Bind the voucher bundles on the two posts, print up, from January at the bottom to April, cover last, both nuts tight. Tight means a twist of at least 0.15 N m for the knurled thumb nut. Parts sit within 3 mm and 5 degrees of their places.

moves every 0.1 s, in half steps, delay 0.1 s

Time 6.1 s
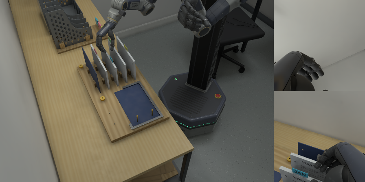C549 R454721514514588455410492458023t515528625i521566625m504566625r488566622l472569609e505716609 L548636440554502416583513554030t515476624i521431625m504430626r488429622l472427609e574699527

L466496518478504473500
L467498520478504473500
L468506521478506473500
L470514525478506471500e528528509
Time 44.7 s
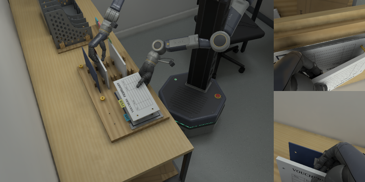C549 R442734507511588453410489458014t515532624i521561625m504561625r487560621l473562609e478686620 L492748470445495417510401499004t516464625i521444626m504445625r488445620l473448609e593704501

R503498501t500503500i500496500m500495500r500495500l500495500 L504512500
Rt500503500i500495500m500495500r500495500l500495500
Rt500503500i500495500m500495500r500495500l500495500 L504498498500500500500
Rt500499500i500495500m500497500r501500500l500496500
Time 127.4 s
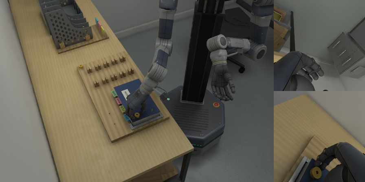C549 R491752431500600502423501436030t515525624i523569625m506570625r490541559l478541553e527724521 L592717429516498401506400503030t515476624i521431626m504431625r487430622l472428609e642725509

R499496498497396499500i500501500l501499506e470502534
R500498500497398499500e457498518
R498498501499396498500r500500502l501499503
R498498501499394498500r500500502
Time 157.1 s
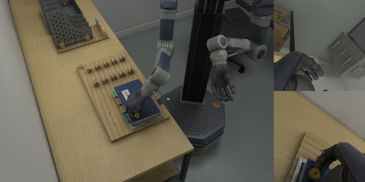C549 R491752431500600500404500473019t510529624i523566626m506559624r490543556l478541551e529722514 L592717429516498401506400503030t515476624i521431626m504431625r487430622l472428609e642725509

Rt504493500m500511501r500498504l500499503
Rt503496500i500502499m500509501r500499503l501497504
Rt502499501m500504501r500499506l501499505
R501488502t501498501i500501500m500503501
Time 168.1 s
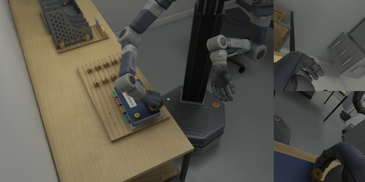C549 R509750439500600500599500513017t514530624i523562625m506562625r490543556l478542551e484700507 L592717429516498401506400503030t515476624i521431626m504431625r487430622l472428609e642725508

R501508502
hold
hold
R501502502501546502500t502512496i499494498
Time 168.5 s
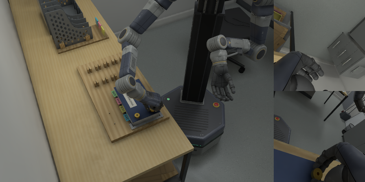C549 R509752439500600500599500513017t514530624i523562625m506562625r490543556l478542551e484700507 L592717429516498401506400503030t515476624i521431626m504431625r487430622l472428609e642725508

R501502502501592502500t502511497m500495498e514552586
R502500504498612501500t502510497i500495498
R500502504500612500500t502511497i499494498
R502502504500612500500t503513496m500494497
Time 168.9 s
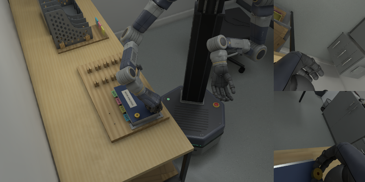C549 R509752439499600500587500451017t514530624i524562625m506563625r490543556l478542551e491712526 L592717429516498401506400503030t515476624i521431626m504431625r487430622l472428609e642725508

R502500504500612500500i499493498m499493497
R502500504498614501500
R502500504498612501500
R501498502500610500500
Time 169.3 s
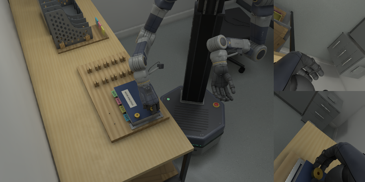C549 R509752439500600500522500402017t514531624i525562625m505563625r490543556l478542551e515724538 L592717429516498401506400503030t515476624i521431626m504431625r487430622l472428609e642725508

R501498502501608502500
R502500504501602502500e532504487
R502500504500598500500
R502500504500598500500
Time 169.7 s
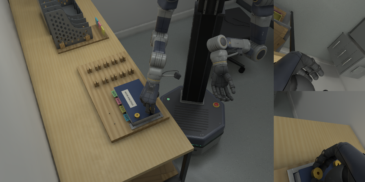C549 R509752439500600500448501415017t515531624i525563625m505563625r490543556l478542551e522725535 L592717429516498401507400503030t515476624i521431626m504431625r487430622l472428609e642725508

R501500502501600502500
R501498502501602502500t502507499i499495499m500496499
R501498502499606503500t500501500i500499500m500499500
R501498502498576501500t499499500i500501500m500502500
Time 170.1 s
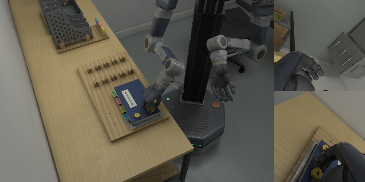C549 R509752439500600500404500474017t516530624i525563625m505562625r490543556l478542551e514721516 L592717429516498401506400503030t515476624i521431626m504431625r487430622l472428609e642725508

R501498502500492500500t499499499i500503500m500503500
R500500504502422499500t500497500i500504500m500504500
R499500507502396499500t500497500i500505500m500504500e521524598
R500498504500394500500t500497500i500503500
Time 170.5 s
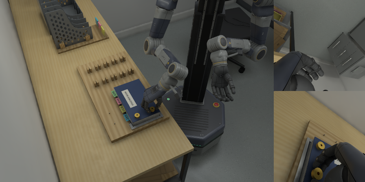C549 R509752439500600501409500459024t514527624i525566626m505566625r490543556l478542551e516723527 L592717429516498401507400503030t515476624i521431626m504431625r487430622l472428609e642725509

R502496499498400501500i499503500m500502500r500499502l500499501
R501496497498404501500t501498500r500498506l501498505
R500498500498404501500m501501501r500500505l500499504e514502525
R498498501497402499500r500499503l500499503
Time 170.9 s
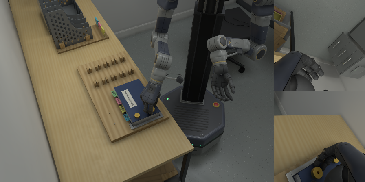C549 R509752439500600501461501408029t515525624i524570626m505569625r490541560l478540554e523725537 L592717429516498401507400503030t515476624i521431626m504431625r487430622l472428609e642725508

R496498502500398500500r500500502l500500502
R499498503500392500500r500500502
R499498503500388500500r500500502l501500502
R499498503501388497500i500498500m500498500r500499504l501499503
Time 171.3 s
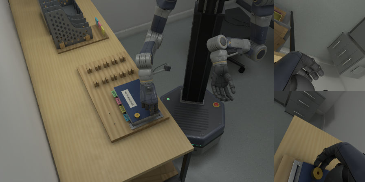C549 R509752439499600500537501407030t515524624i524570626m506569626r490541562l478540556e506721534 L592717429516498401506400503030t515476624i521431626m504431625r487430622l472428609e642725508

R501498502501388497500t500504501i500494500m500494500
R500498500500388500500
R502498499500388500500t500504500i500494499m500499499e432428406
R503498501502390499500t500501499i499498499m500498499
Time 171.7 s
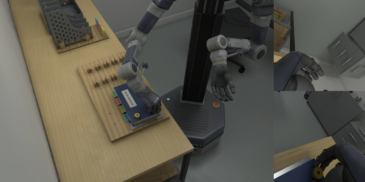C549 R509752439499600500594501466023t515527625i524566626m506565626r490540566l479539559e488708517 L592717429516498401506400503030t515476624i521431626m504431625r487430622l472428609e642725508

R501496502502448499500t500505499i499497499m500496499r500500499
R501496502500536500500t500509498i499495499m500494499r500500497l500501498
R500498504498594501500t501513496i499493498m500493497l501500497
R500498504498610501500t501510497r500500497l501501497e550562594
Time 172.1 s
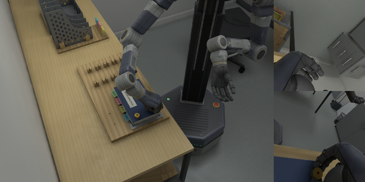C549 R509752439499600500597501477018t515531624i524564625m506564626r490540564l478539558e489709520 L592717428516498401506400503030t515476624i521431626m504431625r487430622l472428609e642725509

R502498504500610500500r500500497l501501498
R501498502500610500500t502510497i499493498m499492497r500500497l501501498
R501498502501612502500r500500497l500500498
R501498502499612503500r500500497l500500498
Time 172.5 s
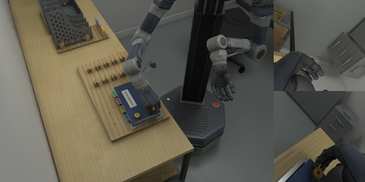C549 R509752439500600501548500413017t515531624i524564625m506564625r490540561l479540555e507721535 L592717429516498401506400503030t515476624i521431626m504431625r487430622l472428609e642725509

R502498504498610501500l500500498
R501496502498608501500r500501498l500501498
R501498502501604502500e540506490
R501498502501602502500e507502472
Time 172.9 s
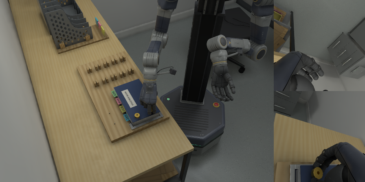C549 R509752439500600500469500405017t515531624i524564625m506563625r490541558l479541552e525725537 L592717429516498401507400503030t515476624i521431626m504431625r487430622l472428609e642725508

R501498502501602502500t501511497r500501499l500501499
R501498502501604502500
R501498502501608502500t501507499i499495499m500496499
R500498500498610501500t500502500i500499500m500499500l500499500
